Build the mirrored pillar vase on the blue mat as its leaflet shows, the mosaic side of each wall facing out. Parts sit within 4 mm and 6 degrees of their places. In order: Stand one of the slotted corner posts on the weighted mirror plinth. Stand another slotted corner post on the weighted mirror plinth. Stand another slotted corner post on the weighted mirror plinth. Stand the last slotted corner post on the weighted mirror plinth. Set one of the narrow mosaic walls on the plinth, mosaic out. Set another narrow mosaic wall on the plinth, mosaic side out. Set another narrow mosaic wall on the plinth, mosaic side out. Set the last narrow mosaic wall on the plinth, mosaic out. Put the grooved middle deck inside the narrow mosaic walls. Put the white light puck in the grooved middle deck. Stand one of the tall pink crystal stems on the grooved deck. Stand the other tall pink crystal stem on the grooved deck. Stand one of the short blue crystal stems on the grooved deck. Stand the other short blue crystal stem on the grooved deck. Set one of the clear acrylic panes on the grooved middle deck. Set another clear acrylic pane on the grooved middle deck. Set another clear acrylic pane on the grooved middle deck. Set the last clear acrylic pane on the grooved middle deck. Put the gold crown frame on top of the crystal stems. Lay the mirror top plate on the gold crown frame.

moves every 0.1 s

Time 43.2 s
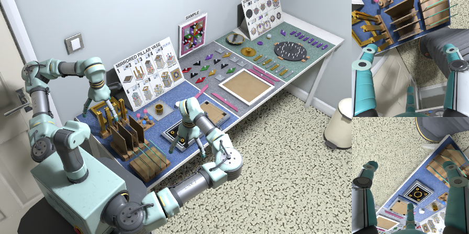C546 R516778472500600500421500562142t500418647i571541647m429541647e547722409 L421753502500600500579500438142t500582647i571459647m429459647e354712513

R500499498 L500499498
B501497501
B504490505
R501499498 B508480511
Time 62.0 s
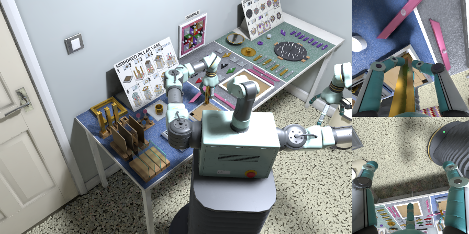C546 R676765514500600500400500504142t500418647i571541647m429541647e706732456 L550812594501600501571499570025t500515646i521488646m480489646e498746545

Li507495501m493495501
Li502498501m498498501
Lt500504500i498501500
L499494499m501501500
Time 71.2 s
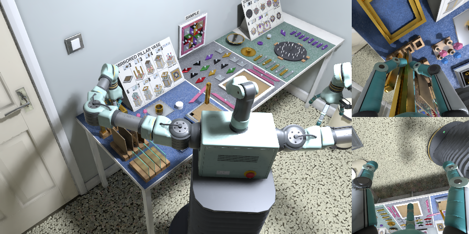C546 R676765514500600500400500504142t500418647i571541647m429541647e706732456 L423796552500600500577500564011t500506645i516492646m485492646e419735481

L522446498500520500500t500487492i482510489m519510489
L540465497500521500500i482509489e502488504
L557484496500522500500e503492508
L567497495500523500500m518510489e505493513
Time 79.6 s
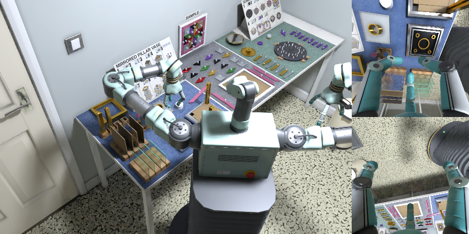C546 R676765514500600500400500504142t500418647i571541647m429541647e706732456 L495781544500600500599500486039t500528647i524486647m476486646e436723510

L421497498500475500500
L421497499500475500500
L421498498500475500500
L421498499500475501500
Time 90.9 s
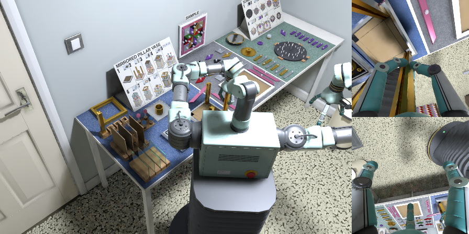C546 R676765514500600500400500504142t500418647i571541647m429541647e706732456 L574802571500600500570500572011t500506645i515493646m484493646e508738546

L498507500500498500500
L498511500
L498513500500498500500
L499514499
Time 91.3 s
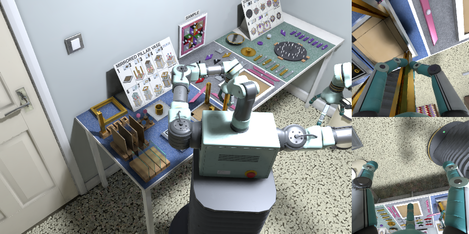C546 R676765514500600500400500504142t500418647i571541647m429541647e706732456 L573805572500600500568500573011t500506645i515493646m484493646e508740546

L499516499
L499516499
L499516499
L499512499
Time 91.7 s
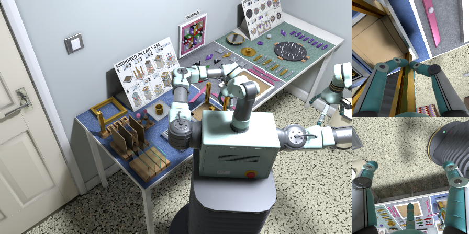C546 R676765514500600500400500504142t500418647i571541647m429541647e706732456 L573811571500600500568500573011t500506645i515493646m484493646e508743546

Lt500489494m519510489
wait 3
Lt500494497i490505494m510505495
Lt500499500i499500500m501500500
Lt500501500i501499500m499499500
Lt500503500i502499500m498499500
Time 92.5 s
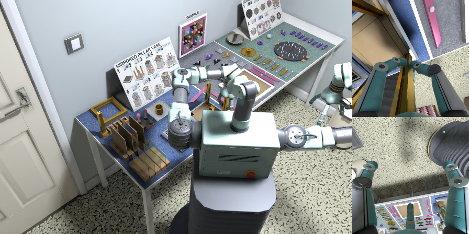C546 R676765514500600500400500504142t500418647i571541647m429541647e706732456 L573812571500600500568500573014t500508646i516492646m483491646e508745546

Lt500504499i503499499m497499499
Lt500513500i507496500m493496500
Lt500518500i511493500m489493500
Lt500515501i507494501m493494501
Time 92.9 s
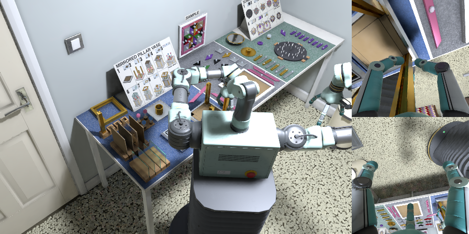C546 R676765514500600500400500504142t500418647i571541647m429541647e706732456 L573812571500600500568500573036t500522646i524487646m475487646e508745546

Li502497501m498497501
Lm502500500
L499493499t500501500
L499482499t500501500
L499465499
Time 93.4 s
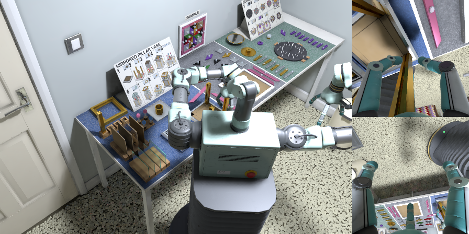C546 R676765514500600500400500504142t500418647i571541647m429541647e706732456 L573811571500600500568500573040t500527647i524486647m475486646e508744546

L499447499
L497435498
L493428497e494457498
L480436494
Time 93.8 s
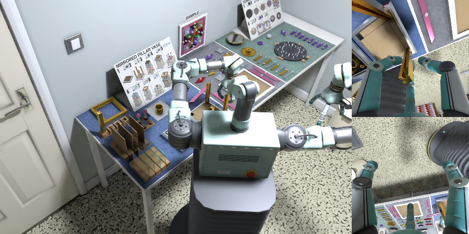C546 R676765514500600500400500504142t500418647i571541647m429541647e706732456 L573794571500600500568500573040t500528647i524486647m475486646e507732546

L460453490
L442472486500501500500
L429486484
L424493484
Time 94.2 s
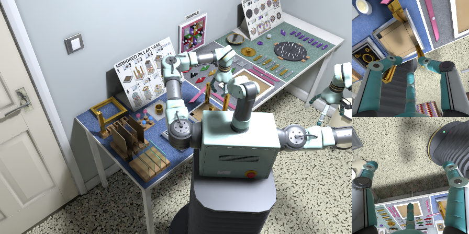C546 R676765514500600500400500504142t500418647i571541647m429541647e706732456 L559782568500600501568499573040t500528647i524486647m476486646e492725544

L423496483499501500500
L423497483
L423497482499502500500
L423497482
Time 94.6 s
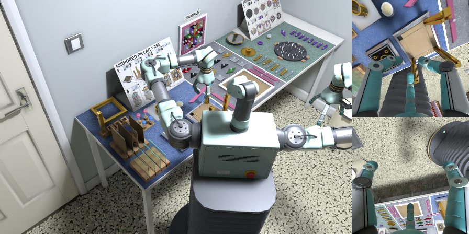C546 R676765514500600500400500504142t500418647i571541647m429541647e706732456 L536782564500600500569499572040t500528647i524486647m476486646e470725537

L423498483
L422498483
L422498483500501501500
L423497483
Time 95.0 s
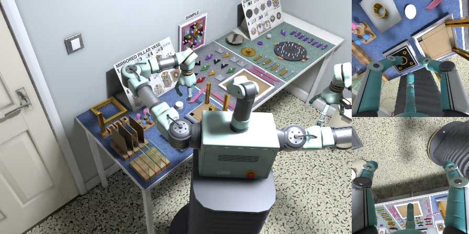C546 R676765514500600500400500504142t500418647i571541647m429541647e706732456 L513781559500600500570499572040t500528647i524486647m476486646e450724525

L423498483
L423498483500501500500
L423498483
L423498482500501500500
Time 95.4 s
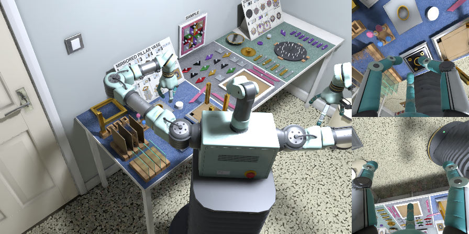C546 R676765514500600500400500504142t500418647i571541647m429541647e706732456 L490781554500600501571499571040t500528647i524486647m476486646e435725509

L423497482500501500500
L423498483
L423497483499501500500
L423498483499502501500
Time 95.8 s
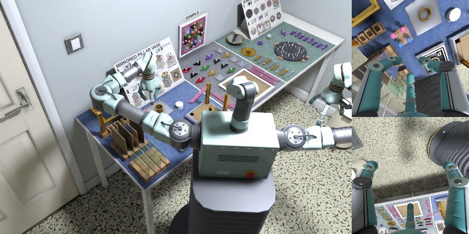C546 R676765514500600500400500504142t500418647i571541647m429541647e706732456 L467780549501600501571499570040t500528647i524486647m476486646e424727492

L423498483
L424498483
L424498482
L424497483500501500500
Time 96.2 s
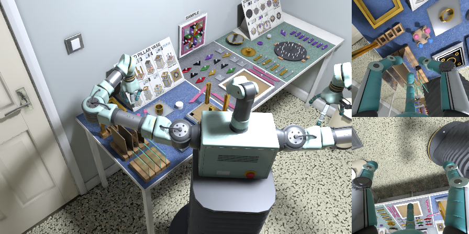C546 R676765514500600500400500504142t500418647i571541647m429541647e706732456 L443780544500600500572500569040t500528647i524486647m476486646e419731479

L423498482
L424497483
L426498483500501501500
L435498485
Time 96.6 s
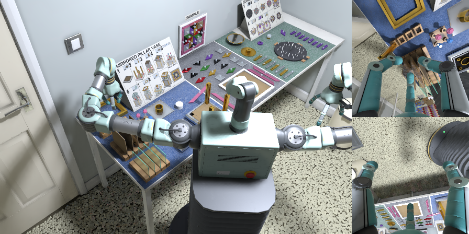C546 R676765514500600500400500504142t500418647i571541647m429541647e706732456 L420780539501600500573499569040t500528647i524486647m476486646e417734470

L446498487500501501500
L462498491500501501500
L478498494
hold
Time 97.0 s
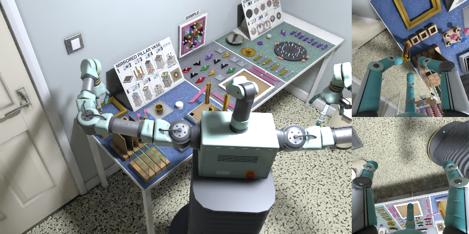C546 R676765514500600500400500504142t500418647i571541647m429541647e706732456 L406779536501600500573499568040t500528647i524486647m476486646e416734468

L497498498
hold
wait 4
L502498499
hold
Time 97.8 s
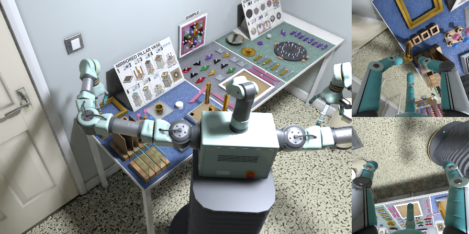C546 R676765514500600500400500504142t500418647i571541647m429541647e706732456 L405779536500600500574500568040t500528647i524486647m476486646e416734468

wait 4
L500499499
hold
hold
L500509499
L500521499500499500500
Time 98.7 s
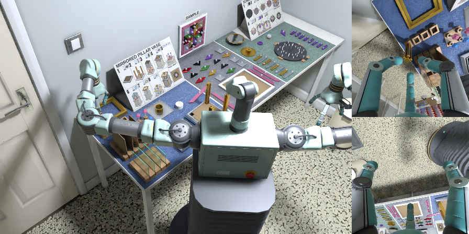C546 R676765514500600500400500504142t500418647i571541647m429541647e706732456 L406780536500600500574500568040t500528647i524486647m476486646e416735468

L500538499
L500551499
L500559499
L500561499
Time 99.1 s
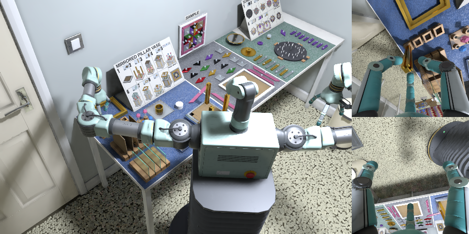C546 R676765514500600500400500504142t500418647i571541647m429541647e706732456 L405793536500600499573501568040t500528647i524486647m476486646e416737467

L500555498
L500546499
L501535499
L501527499
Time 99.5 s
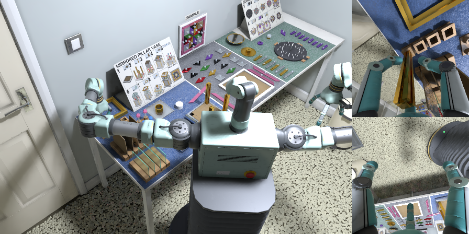C546 R676765514500600500400500504142t500418647i571541647m429541647e706732456 L405809536500600500573500568040t500528647i524486647m476486646e416738468

L501517499
hold
hold
hold
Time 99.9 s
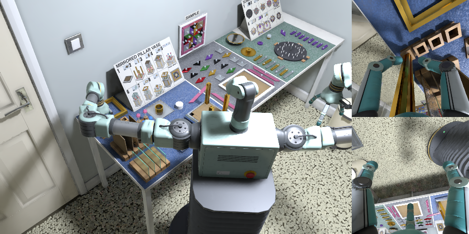C546 R676765514500600500400500504142t500418647i571541647m429541647e706732456 L406813536500600500573500568040t500528647i524486647m476486646e416739468

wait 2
Lt500495500i495503500m504502500
hold
Lt500495500i495503500m504502500
Lt500495500i495503499m504502500
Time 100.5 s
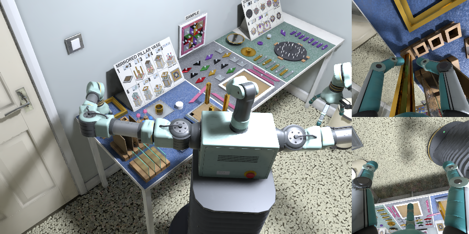C546 R676765514500600500400500504142t500418647i571541647m429541647e706732456 L406813536500600500573500568031t500523647i520488647m479488646e416739468

Lt500495500i495503500m504502500
Lt500495500i495503500m504502500
Lt500495500i496503500m504503500
Lt500495500i499501500m504503500
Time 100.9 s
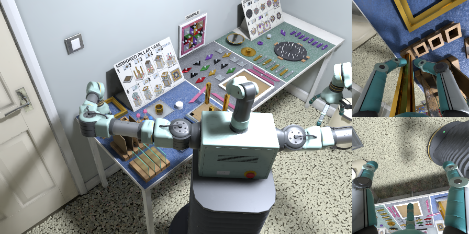C546 R676765514500600500400500504142t500418647i571541647m429541647e706732456 L406813536500600500573500568022t500518647i516491647m482489647e416739468

Lt500495500i500500499m499500500
Lt500495500
Lt500495500m499499499
Lt500495500
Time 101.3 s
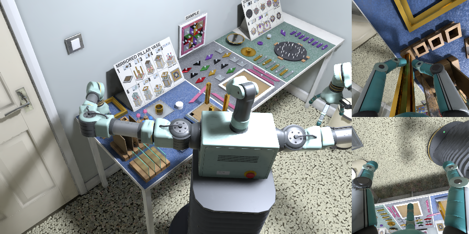C546 R676765514500600500400500504142t500418647i571541647m429541647e706732456 L406813536500600500573500568018t500511647i516491647m482490647e416739468

Lt500495500
L500500498t500495500
Lt500499499i497501499m502501499
Lt500494496i489506495m510506496
Lt500488492i482510490m517510491
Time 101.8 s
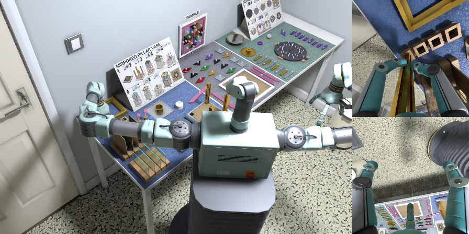C546 R676765514500600500400500504142t500418647i571541647m429541647e706732456 L406813536500600500573500568013t500506646i515492646m483491646e416739468

Lt500486491i480511488m519511489
L500493499m518509490
L500482499
L502466500
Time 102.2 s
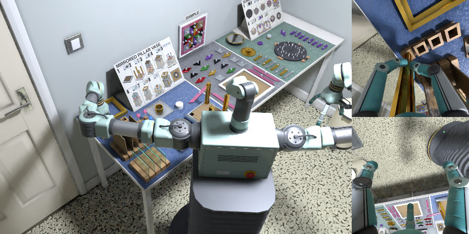C546 R676765514500600500400500504142t500418647i571541647m429541647e706732456 L405811536500600500573500568011t500506645i515493646m484492645e416739468

L505449500500501500500
L515439502500505500500
L528437505500512500500
L541439509500518500500
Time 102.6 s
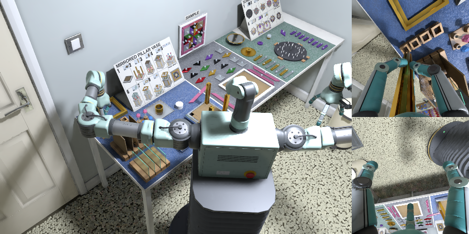C546 R676765514500600500400500504142t500418647i571541647m429541647e706732456 L410794537500600500577500564011t500506645i515493646m484492645e416737467

L549442511500522500500e504486516
Re500498500 L553444512500523500500e504482521
L554446512500524500500
L557452512500524500500
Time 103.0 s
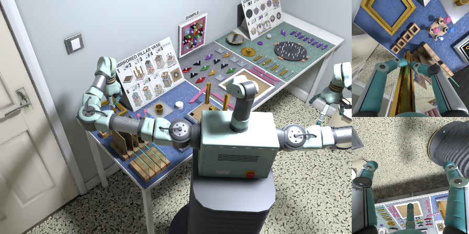C546 R676765514500600500400500504142t500418647i571541647m429541647e706732456 L426778541500600501590500543011t500506645i515493646m484492645e417733471

L560460513500524500500
L565474515499524500500
L568489516499524500500
L570504516499524500500e515487539
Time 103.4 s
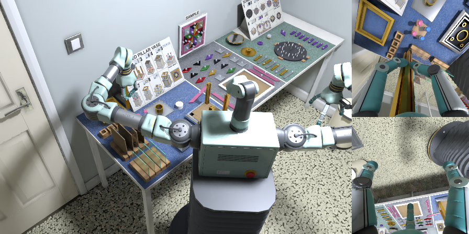C546 R676765514500600500400500504142t500418647i571541647m429541647e706732456 L445770546499600500598501519011t500506645i515493646m484492645e420727481

L571515516500523500500e516490539
L571521516500523499500
L570524516500523499500t500488493
L570525516500524499500
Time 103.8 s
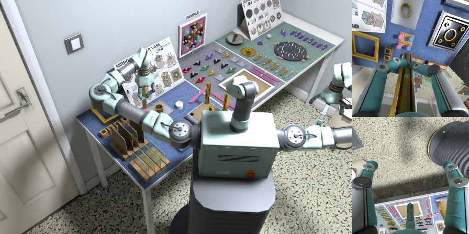C546 R676765514500600500400500504142t500418647i571541647m429541647e706732456 L466777552499600500600501495011t500506645i515493646m484492645e425725493

L570525516500524499500
L571525516500524499500
L571525516501524499500
L571525516501524499500
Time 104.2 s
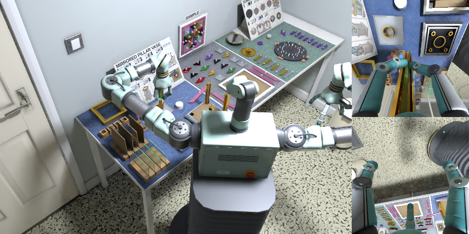C546 R676765514500600500400500504142t500418647i571541647m429541647e706732456 L487785557499600500595501470011t500506645i515493646m484492645e434725508

L570525516501524499500
L570525516500523499500
L570525516500523499500
L568525515500523500500
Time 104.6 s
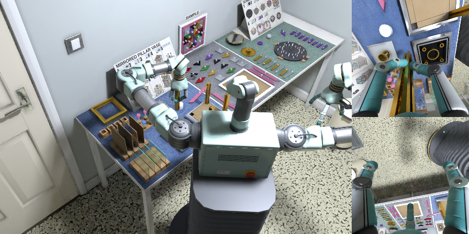C546 R676765514500600500400500504142t500418647i571541647m429541647e706732456 L509793563500600499585500448011t500506645i515493646m484492645e447728523

L564524515501523500500
L554522512501520500500
L540521509501514499500
L525517505500508499500
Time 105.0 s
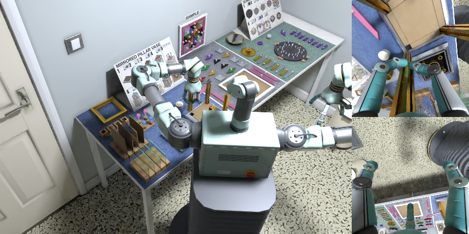C546 R676765514500600500400500504142t500418647i571541647m429541647e706732456 L525800567499600500573500432011t500506645i515493646m484492645e462731534

L512511502
hold
L501501499t501489494i480510488m518508490
hold
hold
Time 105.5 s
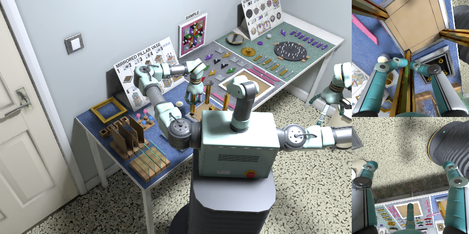C546 R676765514500600500400500504142t500418647i571541647m429541647e706732456 L527802567500600500572500431011t500506645i515493646m484492645e465733536

hold
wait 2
L497499499
hold
hold
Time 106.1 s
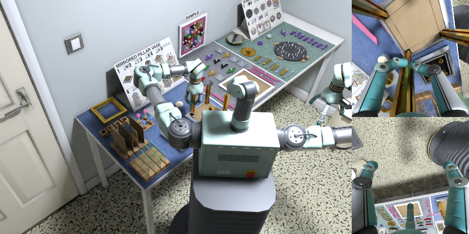C546 R676765514500600500400500504142t500418647i571541647m429541647e706732456 L527802567500600500572500431011t500506645i515493646m484492645e465733536

hold
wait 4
L499503499
L499508499501499500500
L499512499
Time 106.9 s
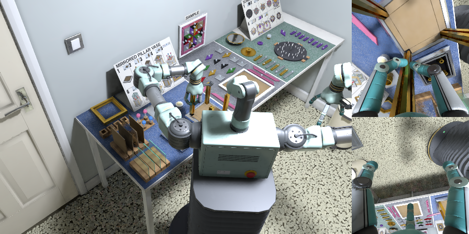C546 R676765514500600500400500504142t500418647i571541647m429541647e706732456 L527804567500600500572500431011t500506645i515493646m484492645e465734536

L499513499
L499514499
L499515499
L499516499
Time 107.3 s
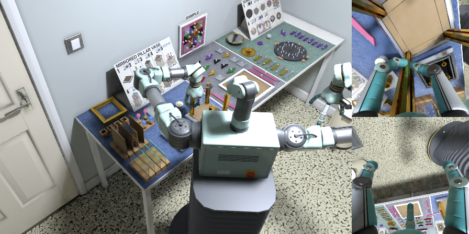C546 R676765514500600500400500504142t500418647i571541647m429541647e706732456 L527808567500600500573500431011t500506645i515493646m484492645e465737536

L499516499
L499512499
hold
hold
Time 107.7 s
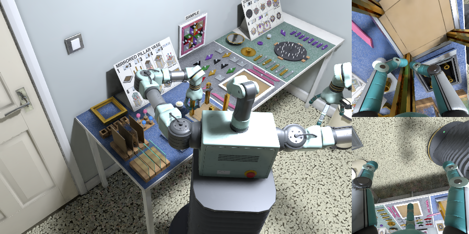C546 R676765514500600500400500504142t500418647i571541647m429541647e706732456 L527812567500600500573500431011t500506645i515493646m484492645e465739536

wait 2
Lt500494497i489505494m510504495
Lt500501500i499500500m501500500
Lt500502500i501499500m499499500
Lt500503500i502499500m498499500
Lt500503500i503498500m497498500
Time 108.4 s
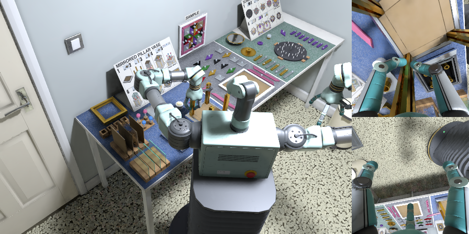C546 R676765514500600500400500504142t500418647i571541647m429541647e706732456 L527812567500600501573500431016t500509646i517492646m482491646e465739536

Lt500512500i507496500m493496500
Lt500518500i510493500m489493500
Li507495500m492495500
Lt500509501i502498501m497498501
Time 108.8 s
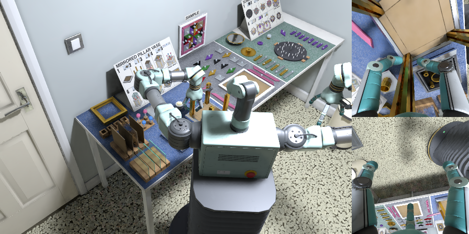C546 R676765514500600500400500504142t500418647i571541647m429541647e706732456 L527812567500600501573500431041t500526646i525486646m473485646e465739536

Lm502501501
L499494499i499500500
L499483499t500501500
L499467499
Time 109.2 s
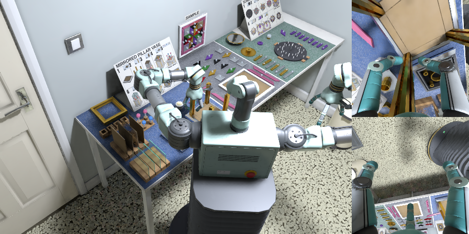C546 R676765514500600500400500504142t500418647i571541647m429541647e706732456 L527810567500600500573500431040t500528647i524486647m475486647e465739536

L500450499
L500439499
L500434499
L499438499
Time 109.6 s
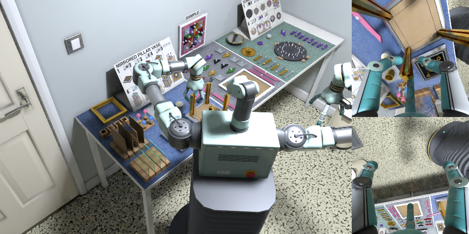C546 R676765514500600500400500504142t500418647i571541647m429541647e706732456 L527793567500600501573501431040t500528647i524486646m475486647e464729535

L499448499
L499462499
hold
hold
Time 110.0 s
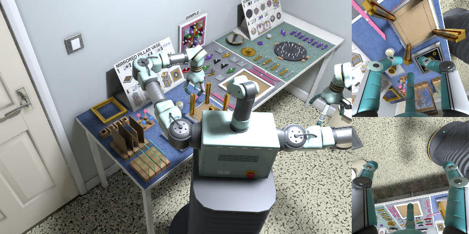C546 R676765514500600500400500504142t500418647i571541647m429541647e706732456 L527782567500600501573501431040t500528647i524486646m475486647e464720534

L499495499
hold
hold
hold
B501497502
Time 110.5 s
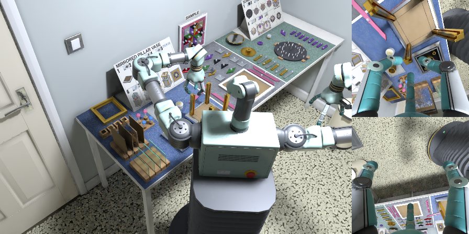C546 R676765514500600500400500504142t500418647i571541647m429541647e706732456 L527781567500600501573500431040t500528647i524486646m475486647e465720534

B502489508
L500499499 B505476516
B507463524
B510453531
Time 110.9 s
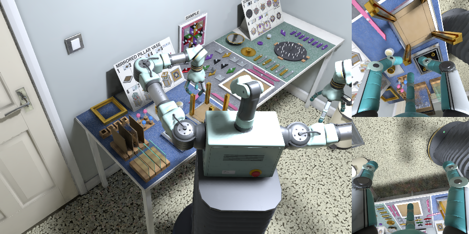C546 R680764520501600500400501500142t500418647i571541647m429541647e714732463 L529781567501600501575500434040t500528647i524486646m475486647e470720531

B512446537
B514441540
B514439541
B513441540
